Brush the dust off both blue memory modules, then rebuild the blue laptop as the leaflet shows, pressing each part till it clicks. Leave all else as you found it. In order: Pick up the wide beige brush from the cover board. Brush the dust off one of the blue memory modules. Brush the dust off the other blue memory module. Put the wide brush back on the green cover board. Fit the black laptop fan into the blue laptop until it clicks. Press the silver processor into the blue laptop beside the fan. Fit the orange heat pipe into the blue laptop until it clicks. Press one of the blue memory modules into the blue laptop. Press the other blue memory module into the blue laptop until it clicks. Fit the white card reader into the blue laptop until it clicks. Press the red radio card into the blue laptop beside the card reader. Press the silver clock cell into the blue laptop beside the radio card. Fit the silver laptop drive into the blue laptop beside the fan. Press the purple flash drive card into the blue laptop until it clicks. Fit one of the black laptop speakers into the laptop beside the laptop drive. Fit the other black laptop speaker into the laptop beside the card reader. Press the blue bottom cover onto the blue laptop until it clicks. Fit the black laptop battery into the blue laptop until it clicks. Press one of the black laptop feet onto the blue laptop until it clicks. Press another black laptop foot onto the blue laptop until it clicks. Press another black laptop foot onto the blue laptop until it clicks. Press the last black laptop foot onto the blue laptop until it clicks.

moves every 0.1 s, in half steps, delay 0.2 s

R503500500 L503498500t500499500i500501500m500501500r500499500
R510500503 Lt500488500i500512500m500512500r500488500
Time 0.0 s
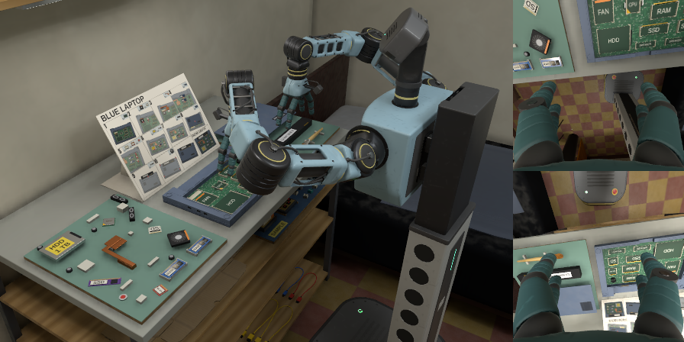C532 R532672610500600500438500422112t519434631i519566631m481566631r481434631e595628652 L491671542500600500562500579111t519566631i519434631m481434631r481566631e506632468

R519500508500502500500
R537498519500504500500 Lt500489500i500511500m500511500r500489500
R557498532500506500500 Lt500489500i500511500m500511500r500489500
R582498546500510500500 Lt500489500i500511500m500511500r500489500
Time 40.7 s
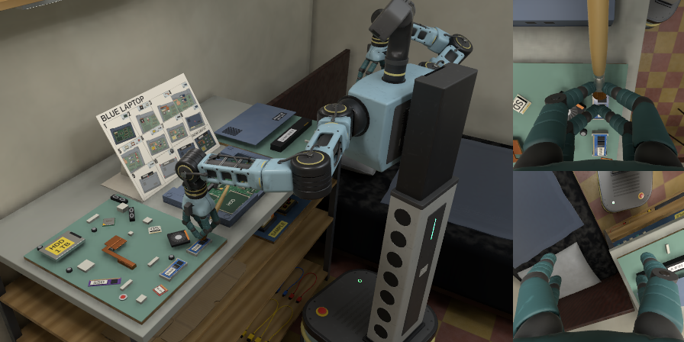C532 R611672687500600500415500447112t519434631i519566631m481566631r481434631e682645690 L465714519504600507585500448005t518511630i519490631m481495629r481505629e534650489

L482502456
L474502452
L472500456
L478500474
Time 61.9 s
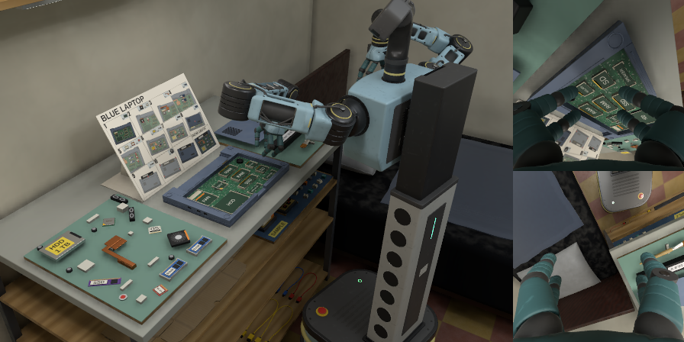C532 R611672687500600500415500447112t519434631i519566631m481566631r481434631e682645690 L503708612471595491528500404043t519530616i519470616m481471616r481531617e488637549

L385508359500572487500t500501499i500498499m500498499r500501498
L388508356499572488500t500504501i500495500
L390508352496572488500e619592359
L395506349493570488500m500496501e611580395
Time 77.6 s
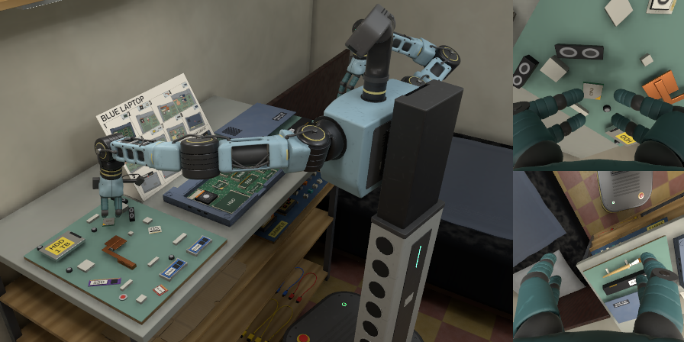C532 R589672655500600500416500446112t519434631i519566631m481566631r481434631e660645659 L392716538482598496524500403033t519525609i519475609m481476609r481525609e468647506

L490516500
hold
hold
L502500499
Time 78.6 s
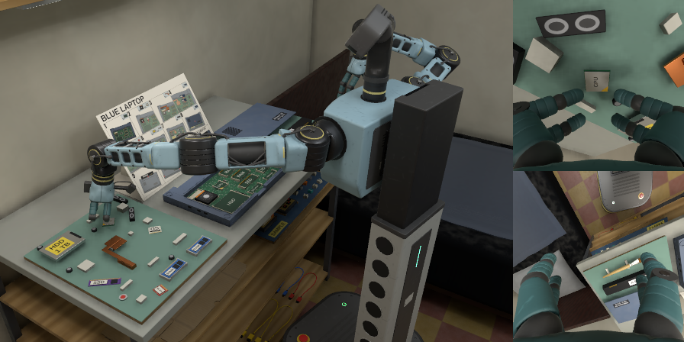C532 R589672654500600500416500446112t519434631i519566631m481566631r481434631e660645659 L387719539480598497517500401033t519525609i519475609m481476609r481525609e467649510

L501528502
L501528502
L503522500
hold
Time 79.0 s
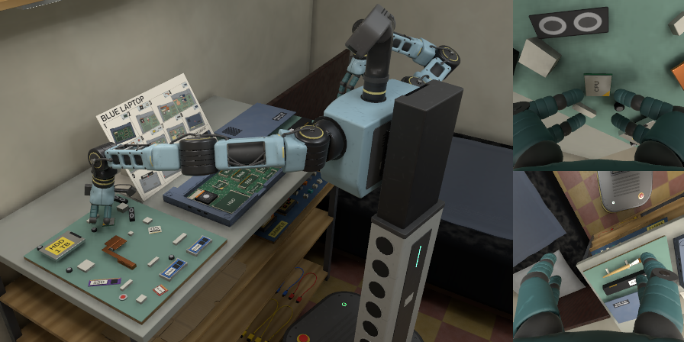C532 R589672654500600500416500446112t519434631i519566631m481566631r481434631e660645659 L386723539480598497517500402033t519525609i519475609m481476609r481525609e467651512

L502506499
hold
hold
hold
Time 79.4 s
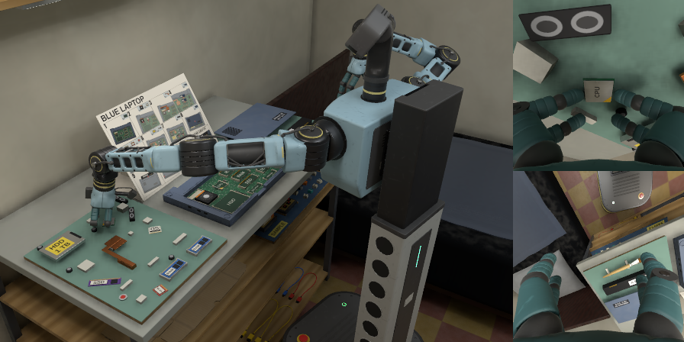C532 R589672654500600500416500446112t519434631i519566631m481566631r481434631e660645659 L386725539479598497517500401033t519525609i519475609m481476609r481525609e466652512

Lt500495500i500505500m500505500r500495500
hold
Li500505500m500505500r500495500
Lt500497500i500501500m500505500r500495500
Lt500499499i500501499m500501499r500499499
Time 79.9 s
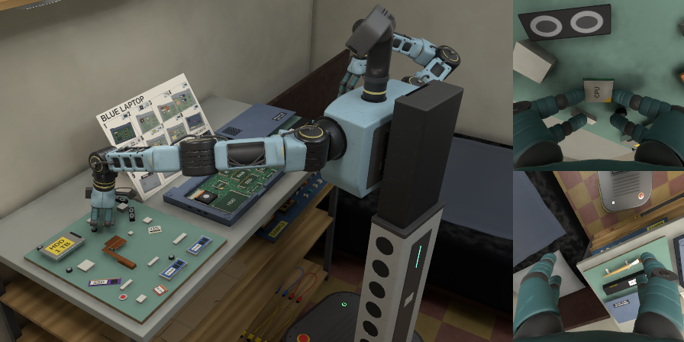C532 R589672655500600500416500446112t519434631i519566631m481566631r481434631e660645659 L386725539480598497517500401027t519521609i519478609m481479609r481521609e466652513

Lt500497498i500505497m500503498r500496497
hold
Lt500497499m500503498
Lt500497499i500505499m500503499r500497499
Lt500496499i500506498m500503499
Lm500503499r500497499
Lt500495498i500507497m500503499r500497499
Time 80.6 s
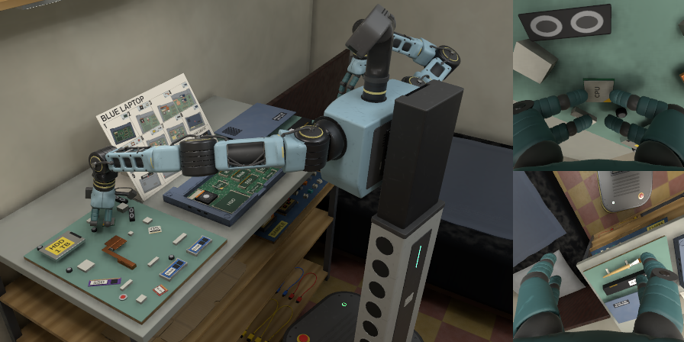C532 R589672655500600500416500446112t519434631i519566631m481566631r481434631e660645659 L386725539480598497517500401023t519520608i519480608m481488606r481512606e466652513

Lt500494497i500509496m500503498r500497498
L502500499
L502490499
L506478501
L519460508498496501500t500494498m500500501r500500501
L537448519498492501500t500496499i500506497m500498502r500502502
L571450537500482500500t500497499m500497502r500503502e511464449
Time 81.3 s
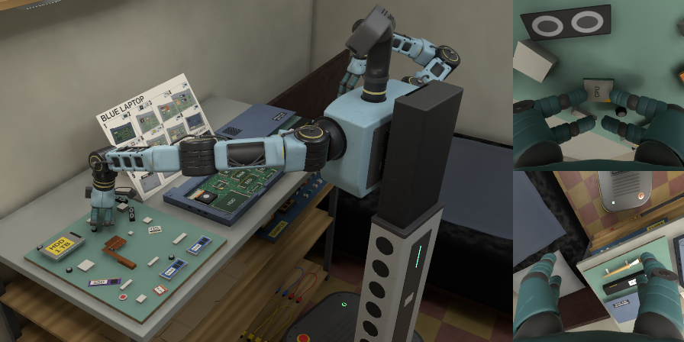C532 R589672655500600500416500446112t519434631i519566631m481566631r481434631e660645659 L387723539480598497517500401023t519519608i519480609m481489605r481511605e467651511

L601460554500474500500e515470444
L628476569500466500500t500496498m500499501r500501501e514480449
L645486578500460500500i500508496m500501500r500499500
L653492582500456500500t500495497i500509495m500502499r500498499
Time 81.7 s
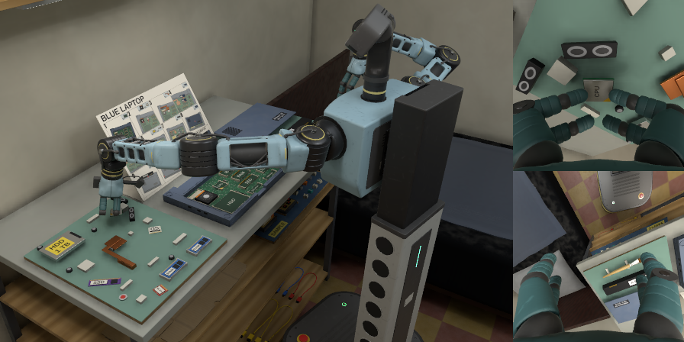C532 R589672654500600500416500446112t519434631i519566631m481566631r481434631e660645659 L396717545480598494526500403023t519519609i519480609m481486606r481514606e469646503

L657496584502454499500m500503498r500497498
L658498583500452497500t500494496i500510494m500503498r500497498
L658500583500452497500
L658500583500452497500t500493497i500511494e488488544
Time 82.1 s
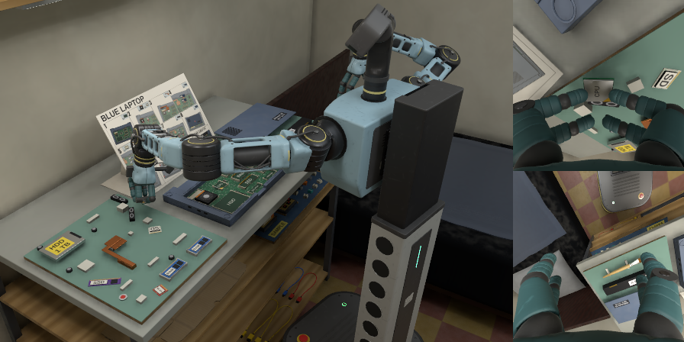C532 R589672655500600500416500446112t519434631i519566631m481566631r481434631e660645659 L419716557481598490547500412023t519519609i519480609m481488606r481512606e470645500

L656500583500454497500m500501500r500499500e487482555
L648500579500454497500
L640500572500454497500
L624504564500456497500
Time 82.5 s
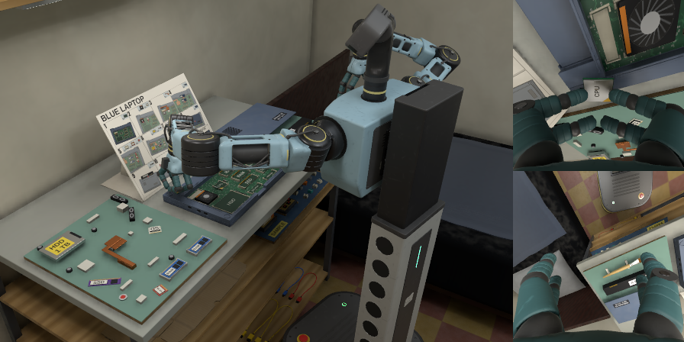C532 R589672655500600500416500446112t519434631i519566631m481566631r481434631e660645659 L444716571484598485569500427022t519519609i519480609m481490605r481510605e468643506

L609506555500460500500
L589510545502468499500
L572516536502476499500e497498552
L548518524
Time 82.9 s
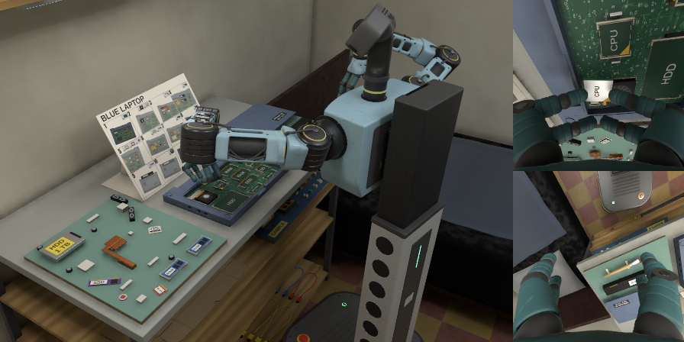C532 R589672655500600500416500446112t519434631i519566631m481566631r481434631e660645659 L462716580487598482583500444022t519519610i519480610m481490605r481510605e467642516

L530520513t500494497i500510495m500499501r500501501
L515516506t500496498i500507496m500497502r500503502
Lm500496502r500504502
hold
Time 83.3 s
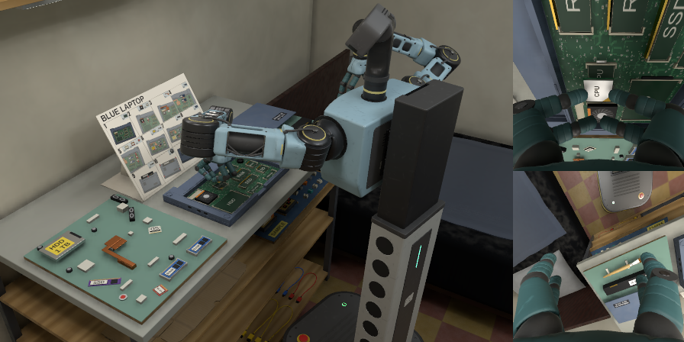C532 R589672655500600500416500446112t519434631i519566631m481566631r481434631e660645659 L468719583489598482586500449022t519519610i519480610m481490606r481510605e466642521

hold
hold
hold
hold
hold
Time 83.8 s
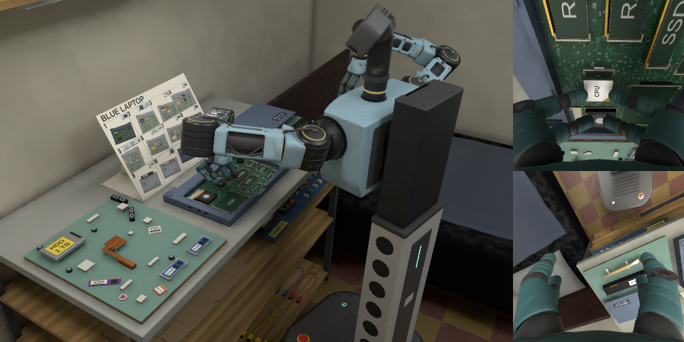C532 R589672655500600500416500446112t519434631i519566631m481566631r481434631e660645659 L468720584489598482586500449022t519519610i519480610m481487607r481514607e466643521

hold
L499500496
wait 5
L502504499
L504508499
L504512499500498500500
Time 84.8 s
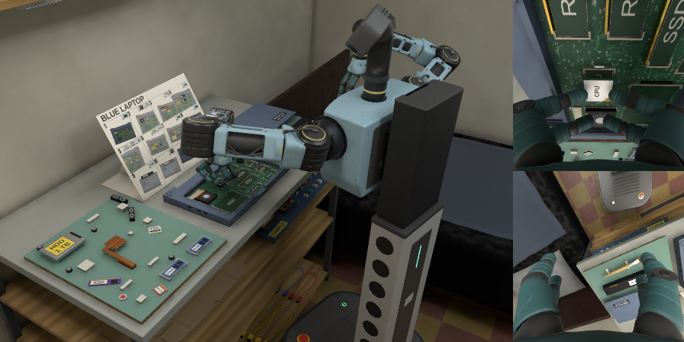C532 R589672655500600500416500446112t519434631i519566631m481566631r481434631e660645659 L468720583489598482586500449022t519519610i519480610m481487607r481514607e466643521

L504514499
L502516499
L502516499
L502516499
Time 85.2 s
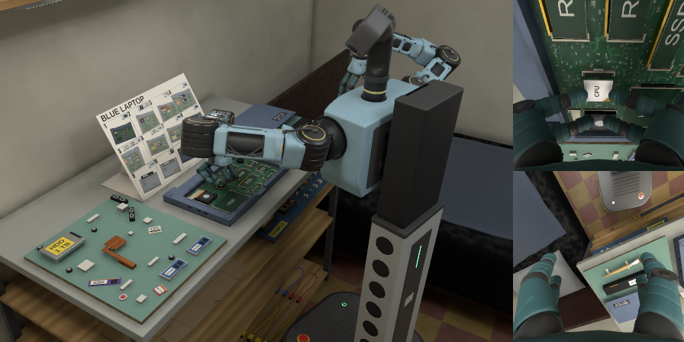C532 R589672655500600500416500446112t519434631i519566631m481566631r481434631e660645659 L468722583489598482586500449022t519519610i519480610m481487607r481514607e466644521

L500514497r500499500
L500516497
Li500508496m500501500
Lt500495498i500509496m500502499r500498499
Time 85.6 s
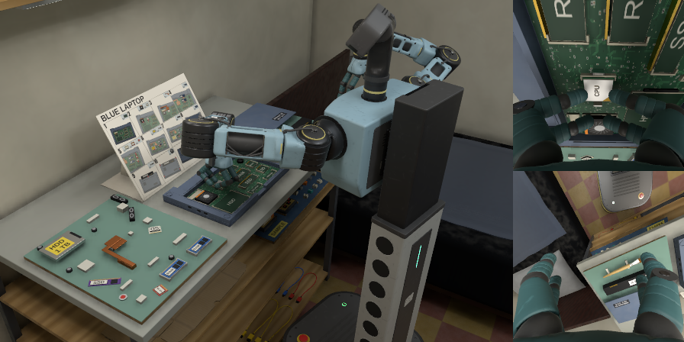C532 R590672655500600500416500446112t519434631i519566631m481566631r481434631e660645659 L468723584490598482586500450023t519519609i519480609m481487607r481513607e466644521

Li500510496m500503499r500498499
Li500511495m500503498r500497498
Lt500494497m500503498
Lr500498499
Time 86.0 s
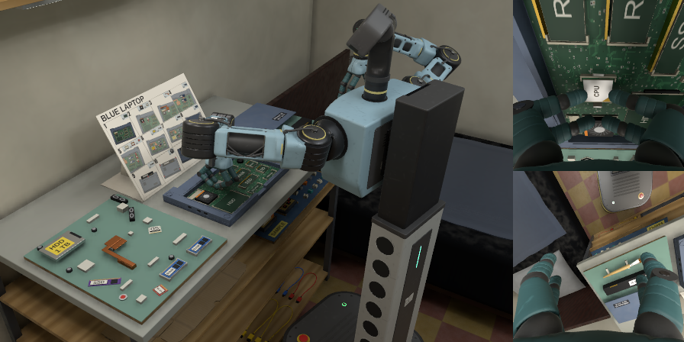C532 R590672655500600500416500446112t519434631i519566631m481566631r481434631e660645659 L468724584490598483586500450023t519519608i519480608m481490605r481510605e466644521

Lt500495498i500509496
L500502497t500498499i500503499m500499500r500501500
L499490496t500501500i500499500m500498501
L496468491497496500500t500503500i500497500m500496501r500504501
L488444481498492501500t500505501i500495501m500494501r500506501
L471434452500482500500i500496501m500489502r500511502
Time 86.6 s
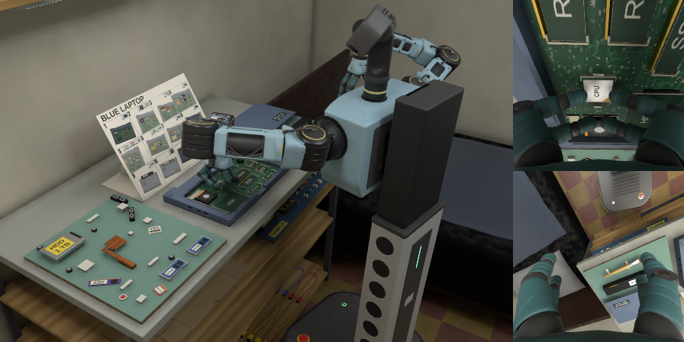C532 R589672655500600500416500446112t519434631i519566631m481566631r481434631e660645659 L468723583490598482587500450024t519520608i519479608m481489605r481511605e466644521

L451440419503470498500i500498501m500490503r500510503e512486410
L429458390505454496500r500508502
L414474370508442497500m500495502r500505502
L408488359509432496500
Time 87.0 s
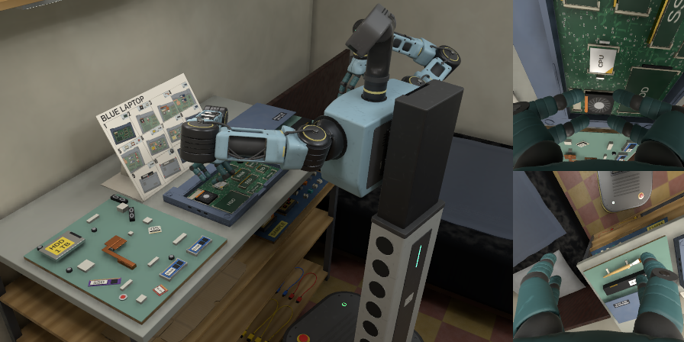C532 R590672655500600500416500446112t519434631i519566631m481566631r481434631e660645659 L460713572494598483594500465032t519524609i519476609m481478608r481522608e468642509

L404494354510428497500
L405498351510424497500
L404500350510424500500
L405500348510422500500
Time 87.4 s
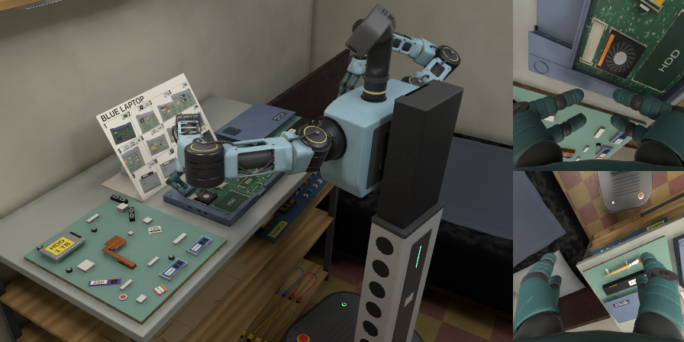C532 R589672654500600500416500446112t519434631i519566631m481566631r481434631e660645659 L448712554501599487600499496032t519524609i519476609m481476609r481524609e474647490

L405502348510422503500
L405500348511422504500
L406500350509422506500
L411500356508424507500
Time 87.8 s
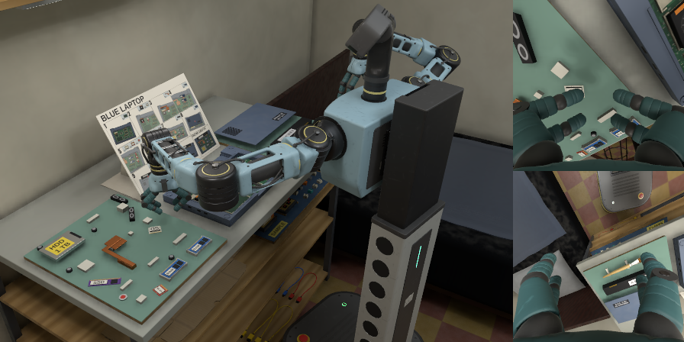C532 R589672654500600500416500446112t519434631i519566631m481566631r481434631e660645659 L432712529505600496592497540032t519524609i519476609m481476609r481524609e482652478

L417500367508424507500
L426500383506428508500
L437502397506436508500e509508496
L448506414503450508500e502506499
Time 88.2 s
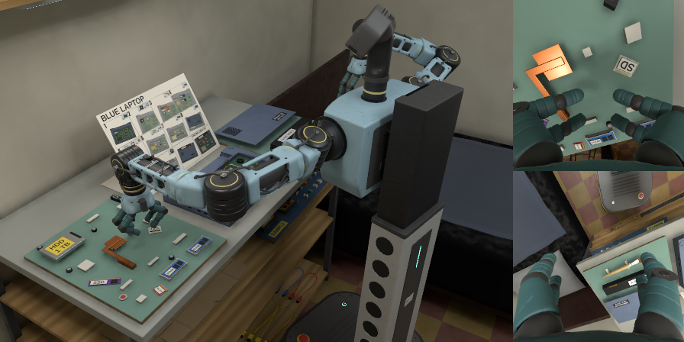C532 R589672654500600500416500446112t519434631i519566631m481566631r481434631e660645659 L420713512504600501573496568032t519524609i519476609m481476609r481524609e485654474

L457508430503464508500e498506501
L470512450501478504500
L481514469
L491512484
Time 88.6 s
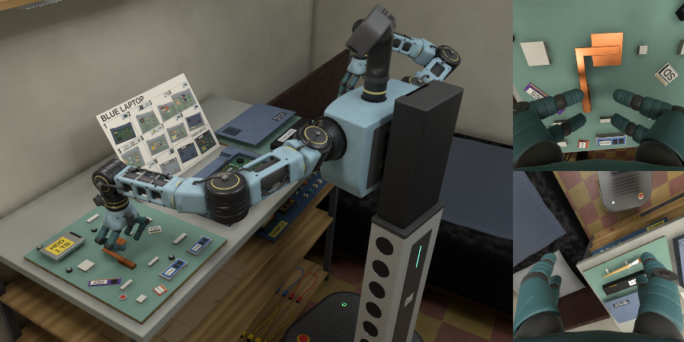C532 R589672654500600500416500446112t519434631i519566631m481566631r481434631e660645659 L413714500500600504555496583032t519524609i519476609m481476609r481524609e485655474

hold
hold
hold
hold
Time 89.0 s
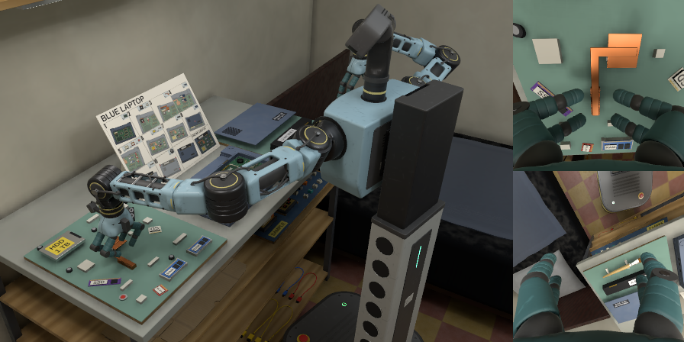C532 R589672654500600500416500446112t519434631i519566631m481566631r481434631e660645659 L412716498500600504554497584032t519524609i519476609m481476609r481524609e485655474

hold
hold
L503498500
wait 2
L501504502t500495500i500505500m500505500r500495500
L500512500500498497500
L496522501499498496500t500495500i500505500
L494530499500498493500t500495500i500505500m500505500r500495500
L494534499500500493500t500496500i500505500m500505500r500495500
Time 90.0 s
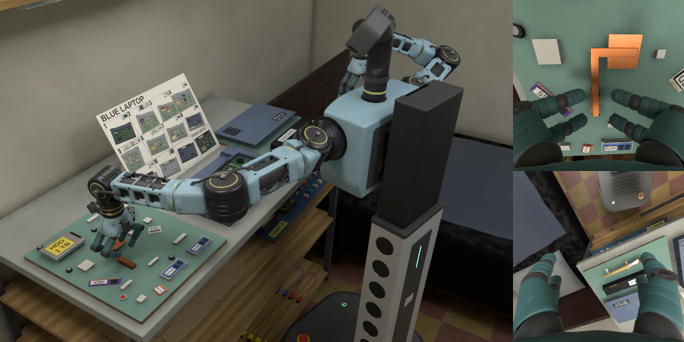C532 R589672654500600500416500446112t519434631i519566631m481566631r481434631e660645659 L411717499500600504554497584024t519520609i519479609m481480609r481520609e484654475

L496534498t500498499i500503499m500503499r500497499
L499528498t500499500i500502500m500502500r500498500
L502522499499500498500t500498499i500503499m500502499r500498499
Lt500500501i500500501m500500501r500500501
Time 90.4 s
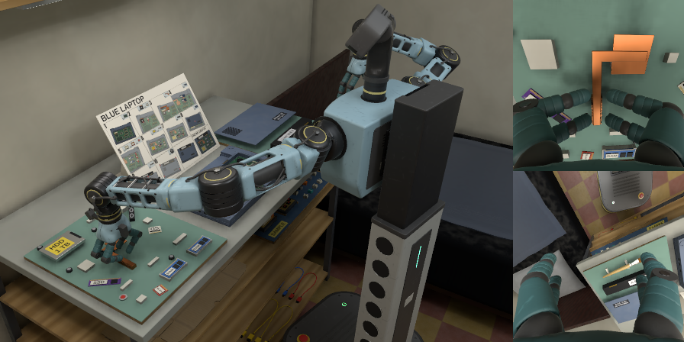C532 R589672654500600500416500446112t519434631i519566631m481566631r481434631e660645659 L410722498504600504554495584015t519516609i519484609m481484608r481516608e481653478

Lt500498499i500503498m500503499r500497499
Lt500500501i500500501m500500501r500500501
hold
Li500499501
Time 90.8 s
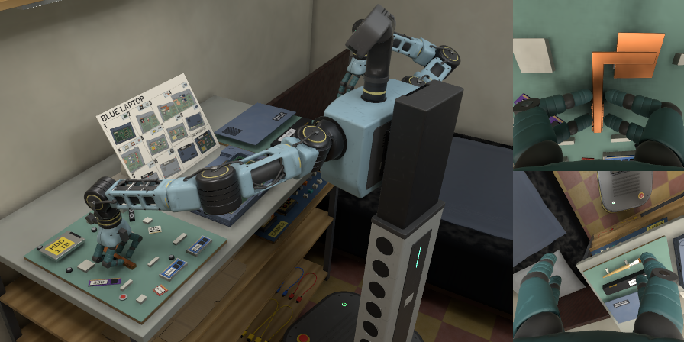C532 R589672654500600500416500446112t519434631i519566631m481566631r481434631e660645659 L410724498504600503554495584012t519515609i519486608m481486608r481514608e481653479

hold
Lt500495500i500505500m500505500r500495500
hold
Lt500495500i500505500m500505500r500495500
Lt500500499i500500499m500499500
Lt500497497i500505496m500504497r500496497
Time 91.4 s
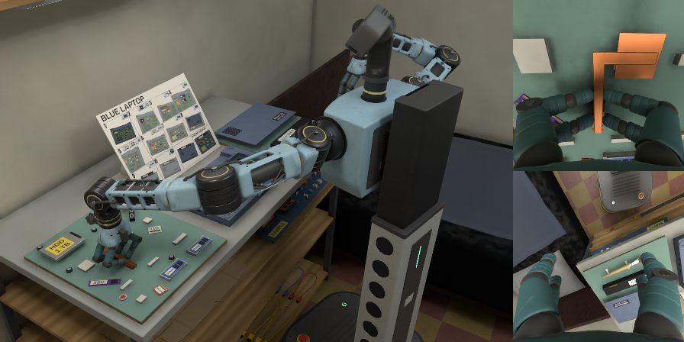C532 R589672654500600500416500446112t519434631i519566631m481566631r481434631e660645659 L410724498504600503554495584007t519511610i519488610m481489609r481511609e481653479

hold
Lr500497497
Lt500499500i500503499m500505497
hold
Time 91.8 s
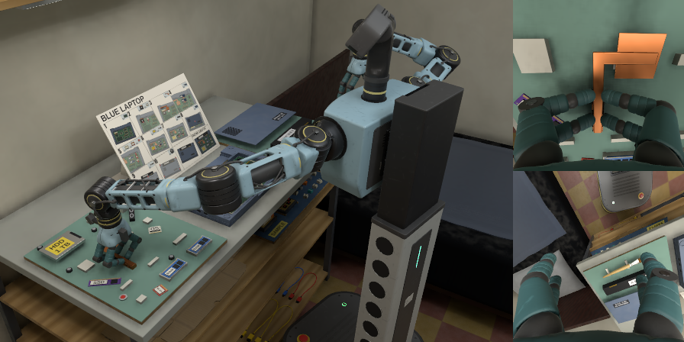C532 R589672654500600500416500446112t519434631i519566631m481566631r481434631e660645659 L410724498504600503554495584004t519510608i519489608m481488609r481511609e481653479

Lr500496497
Li500502499m500503497
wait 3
Lt500498499i500503499m500503499
hold
hold
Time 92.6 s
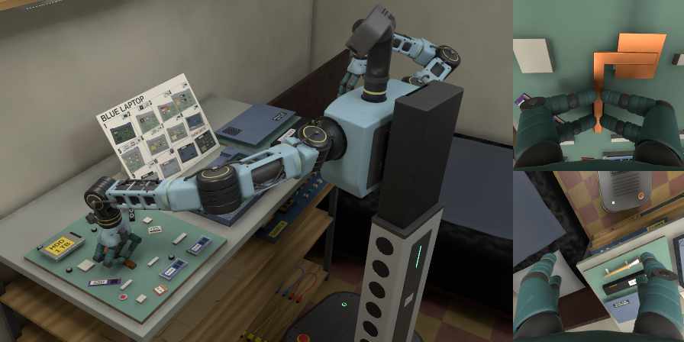C532 R589672654500600500416500446112t519434631i519566631m481566631r481434631e660645659 L410724498504600503554495584002t519509608i519491608m481491608r481509608e481653479

Li500504498m500504498r500496498
hold
Lt500497498i500505497m500505497r500495497
Lm500506497
Lt500496498i500506496m500506496r500494496
Li500507496m500507496
Lt500495497i500507495m500507495r500493495
L502490499i500508495m500508495r500492495
L502476503t500495496i500508494m500509494r500491494
L508456514500506500500
L520442533500516500500t500494495i500509493m500510493r500490492
L538442567500532503500
L556452598500546503500t500493495i500511492m500511492r500489491
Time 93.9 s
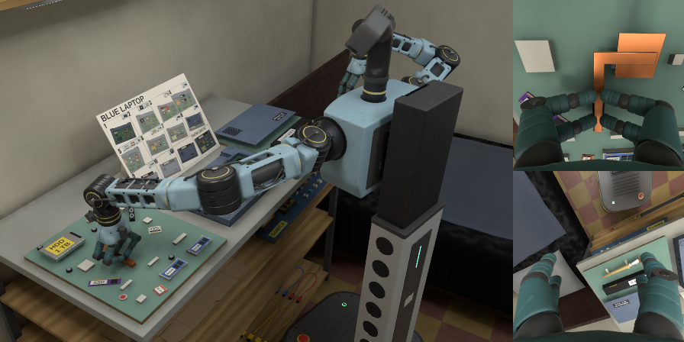C532 R589672654500600500416500446112t519434631i519566631m481566631r481434631e660645659 L411719500504600503556495583002t519509608i519491608m481491608r481509608e482653478

L571468627500562503500
L580480645498572501500
L584490654498578501500
L590496658498582501500
